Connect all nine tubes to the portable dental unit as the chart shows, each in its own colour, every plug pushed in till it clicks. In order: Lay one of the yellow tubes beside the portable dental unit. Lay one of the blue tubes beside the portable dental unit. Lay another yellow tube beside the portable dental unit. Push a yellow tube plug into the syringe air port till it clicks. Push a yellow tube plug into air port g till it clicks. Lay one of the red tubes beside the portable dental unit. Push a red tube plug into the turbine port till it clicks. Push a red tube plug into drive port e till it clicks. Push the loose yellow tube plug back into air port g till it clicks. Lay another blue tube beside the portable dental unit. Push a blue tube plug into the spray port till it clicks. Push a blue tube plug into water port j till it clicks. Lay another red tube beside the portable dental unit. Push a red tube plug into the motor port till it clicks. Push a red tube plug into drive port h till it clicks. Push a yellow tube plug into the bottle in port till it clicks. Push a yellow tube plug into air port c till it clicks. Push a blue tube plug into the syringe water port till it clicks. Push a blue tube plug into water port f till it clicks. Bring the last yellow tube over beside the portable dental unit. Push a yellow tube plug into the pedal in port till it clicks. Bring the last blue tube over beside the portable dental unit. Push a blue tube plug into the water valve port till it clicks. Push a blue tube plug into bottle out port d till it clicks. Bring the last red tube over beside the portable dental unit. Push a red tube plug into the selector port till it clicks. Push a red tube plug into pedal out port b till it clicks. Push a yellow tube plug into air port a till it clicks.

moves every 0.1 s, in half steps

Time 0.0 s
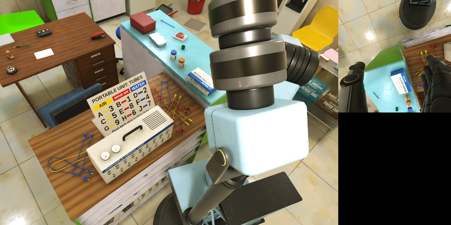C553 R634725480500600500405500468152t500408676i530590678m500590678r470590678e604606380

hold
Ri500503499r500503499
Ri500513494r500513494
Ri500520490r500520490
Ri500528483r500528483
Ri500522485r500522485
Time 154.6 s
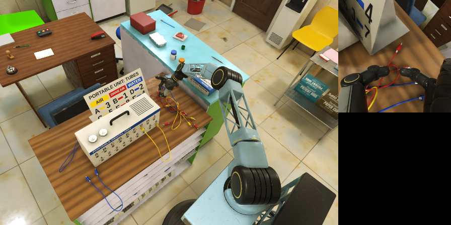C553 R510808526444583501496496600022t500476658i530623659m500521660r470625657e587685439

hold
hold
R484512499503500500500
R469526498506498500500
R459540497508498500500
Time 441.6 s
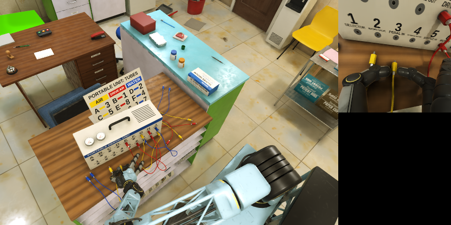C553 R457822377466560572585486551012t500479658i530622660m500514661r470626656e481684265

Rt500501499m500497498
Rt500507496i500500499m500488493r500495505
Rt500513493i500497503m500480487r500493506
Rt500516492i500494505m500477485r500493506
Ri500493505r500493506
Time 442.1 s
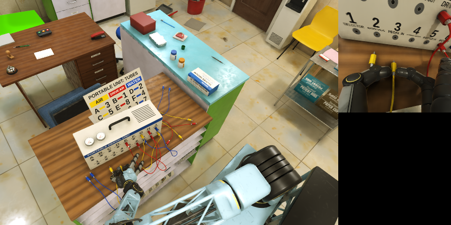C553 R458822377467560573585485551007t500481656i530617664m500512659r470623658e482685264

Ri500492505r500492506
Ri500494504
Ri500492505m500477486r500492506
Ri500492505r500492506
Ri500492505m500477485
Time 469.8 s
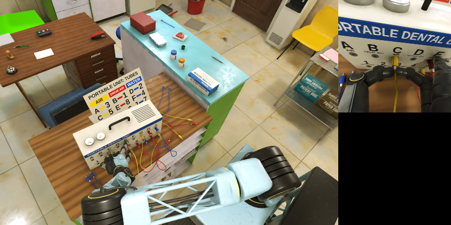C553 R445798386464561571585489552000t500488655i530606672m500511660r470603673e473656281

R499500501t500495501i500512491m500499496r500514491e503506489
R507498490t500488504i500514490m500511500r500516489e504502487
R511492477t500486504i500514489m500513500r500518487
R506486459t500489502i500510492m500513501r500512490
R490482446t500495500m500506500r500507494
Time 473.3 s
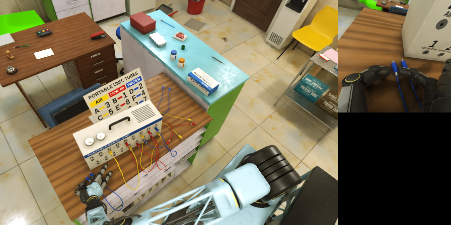C553 R412822358462554575584486553016t500478658i530625657m500518660r470623658e480685267

Rt500504500m500495500
Rt500505500m500495500
Rm500501500
Rt500505499m500502500
Rt500505499
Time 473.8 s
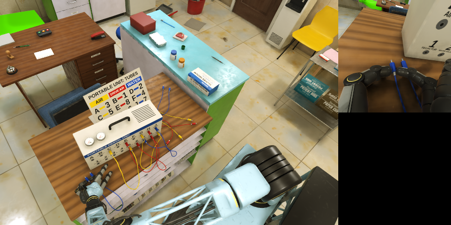C553 R412822358462554575584485553010t500481659i530625657m500514660r470623658e480685267

Rt500506499
hold
Rt500500499m500499499
Rt500505497i500498502m500490495r500499500
Rt500510494i500494505m500482490r500496503
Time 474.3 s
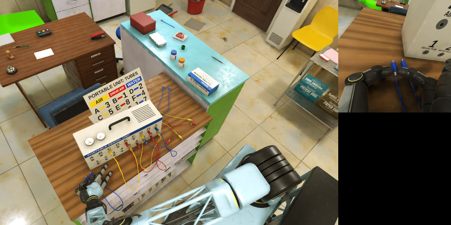C553 R412822358462554575584485553007t500484658i530625657m500514659r470623659e480685267

Rt500515491i500491508m500477486r500493506
Ri500492507r500492506
Ri500492506r500492506
Rt500516490i500492506r500491507
Ri500494504r500492506
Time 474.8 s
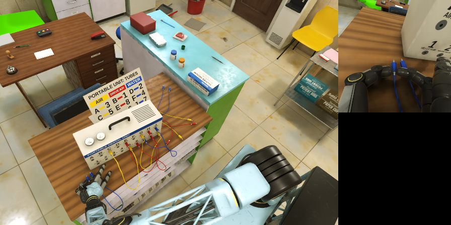C553 R412822358463554575583484553007t500483658i530610669m500513659r470617664e480685268

R503506503
R504486501m500478487r500491506
R506458497
R504422493i500503498r500494504
R505400489t500513492i500503498m500482490r500493504e508418457
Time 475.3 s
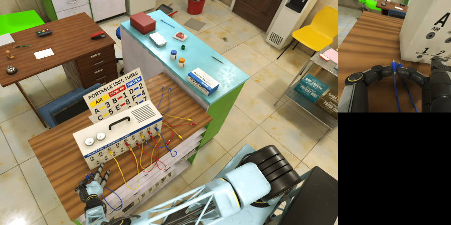C553 R413813358462554575583484553006t500484659i530604673m500514660r470608670e480676264

R507392490r500493504
R508392489t500514490m500480488r500495503
R515394495t500516489m500478486r500496502
R528404508e516420474
R556436529i500504497e521456467
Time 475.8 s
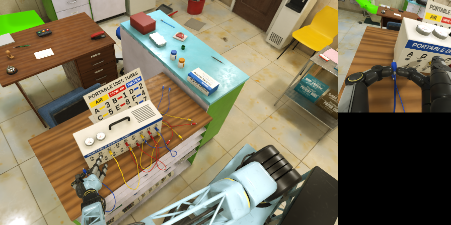C553 R417785356462554575583484554006t500484659i530604673m500514660r470600675e484652255

R580472547500502500500r500498501e514486477
R592492558499502499500e501496499
R596498562499504499500t500514490m500480488r500498501e488488524
R596500562t500511493i500504497m500485492r500497501e477480547
R594500558499502499500t500508494i500504498m500490495r500497501e473478560
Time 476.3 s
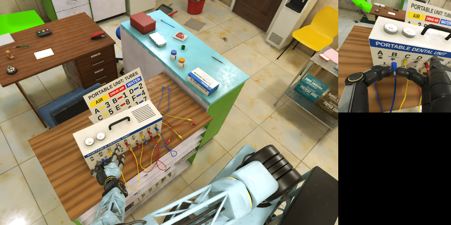C553 R442781371464555575584484552006t500484659i530602674m500514660r470597676e483647258

R594502558499502499500i500505497e472482567
R592504558m500489494r500498501e472492570
R582524554497502500500t500508495i500505497m500490495e473518566
R566550547r500499500e474548558
R536580532e481580537
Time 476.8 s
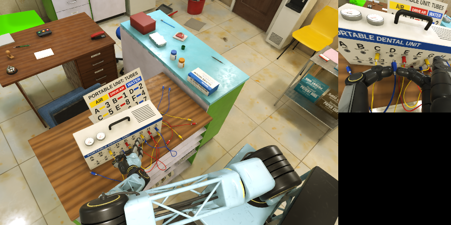C553 R464787385465556575584485551006t500484658i530606671m500514660r470594677e475649275

R509600517
R497606509m500489494e496602516
R493598510t500510494m500486493r500501500e500596517
R489570520t500512493m500482490e499564521
R484538526t500513492m500480488e498538526
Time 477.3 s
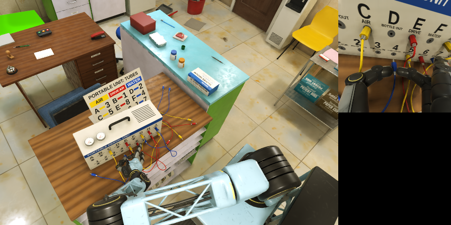C553 R464812390465556575585484551006t500484658i530607671m500514660r470595676e474674281

R488516519t500515491m500478486
R493506510t500516489m500476484
hold
Rt500517489
hold
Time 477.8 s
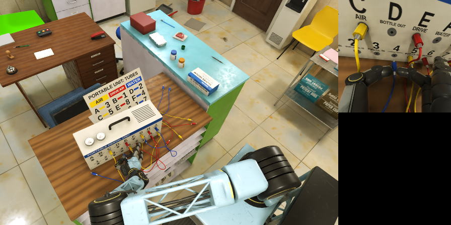C553 R462814393465556575585485551006t500484659i530607671m500514660r470597676e474676283

hold
R497498506499502499500
R495496509497504497500
R495496509497504497500
R495496509497502497500
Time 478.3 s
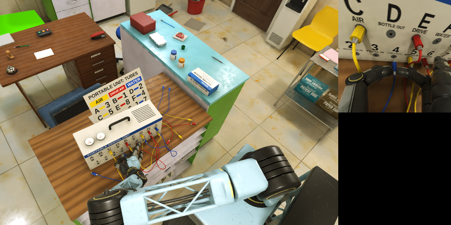C553 R461814394468558575586484548006t500484659i530607671m500514660r470597675e473674285

R494496506
R496496504499500499500
hold
hold
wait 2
R497498503
